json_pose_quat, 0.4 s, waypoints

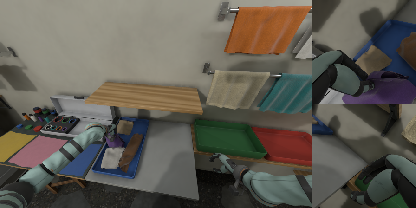R 386 -220 143, 19 31 -93, 94 22 26, 25, tips 13 21 104, 18 58 105, 4 58 105. L 509 345 104, 9 0 -100, -100 1 -9, 0, tips 14 -31 104, 14 -42 105, 5 -38 53. Base. Head 9 36. Camera 100 13 705, 78 12 -61, 15 -99 -1
{"right": {"position": [0.386, -0.220, 0.143], "rotation": [0.020, -0.599, -0.779, -0.183], "gripper": 0.025, "thumb": [0.013, 0.021, 0.104], "index": [0.018, 0.058, 0.105], "middle": [0.004, 0.058, 0.105]}, "left": {"position": [0.509, 0.345, 0.104], "rotation": [0.031, -0.704, 0.708, -0.032], "gripper": 0.000, "thumb": [0.014, -0.031, 0.104], "index": [0.014, -0.042, 0.105], "middle": [0.005, -0.038, 0.053]}, "base": [0.000, 0.000, 0.000], "head": [0.149, 0.621]}

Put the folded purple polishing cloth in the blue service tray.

{"right": {"position": [0.386, -0.220, 0.142], "thumb": [0.013, 0.020, 0.104], "middle": [0.003, 0.059, 0.105]}, "left": {"position": [0.553, 0.346, 0.063], "rotation": [-0.007, -0.707, 0.707, 0.012], "thumb": [0.016, -0.060, 0.090], "index": [0.020, -0.012, 0.087]}, "head": [0.149, 0.622]}
